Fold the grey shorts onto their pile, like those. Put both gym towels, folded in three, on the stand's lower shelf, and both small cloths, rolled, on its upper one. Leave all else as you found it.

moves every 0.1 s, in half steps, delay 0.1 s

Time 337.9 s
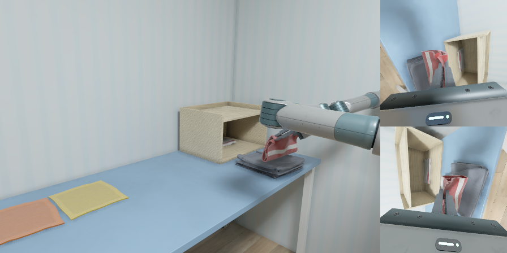C512 R641587611448559562537581454006e757534592 L608587583447559561463419546006e577539489

R460498586516492512500e502538504 L469498577517492511500
R459498587516492512500e495536503 L468498579517492511500
R457498586517490514500e490538503 L466500578516492512500
R455498585519490515500e490538503 L463498578517492514500
R454500583519494515500e479544501 L459498577517496514500e525514523
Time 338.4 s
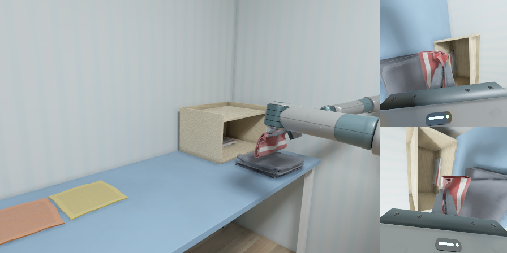C512 R633587630439547564532588465006e757540593 L601588600439547563468412535006e583542496

R451500581518496517500e479534501 L454500576517498514500e530522527
R448502578516498515500e457554499 L452504577518500517500e528528525
R443500578518500517500e454558497 L447504576518500517500
R443504578518500517500 L447504576518500517500
R442504576519500518500 L444504576518500517500
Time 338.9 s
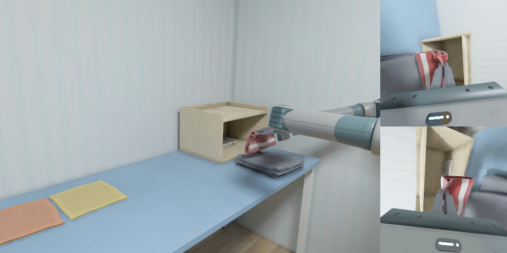C512 R622588647434533567524594476006e752548593 L591589616433533567477406524006e590546502

R443502575518500519500 L444502576518502517500
R443502575516500518500 L444504576518502517500e549542534
R444502573516500518500 L446504574519502518500e557542535
R444504573519500518500 L446506574518502517500
R447516570518502517500 L447514570516500515500
